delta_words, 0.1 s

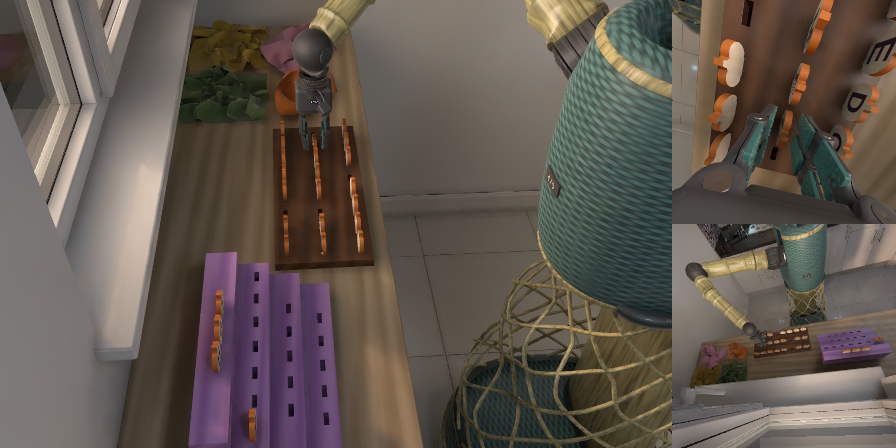R -42 971 1313, 1 100 1, -100 1 -7, 30. Camera 1026, 1 69 72, 100 -1 0

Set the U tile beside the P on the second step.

R right 1 down 5 away 1 tipaway 0
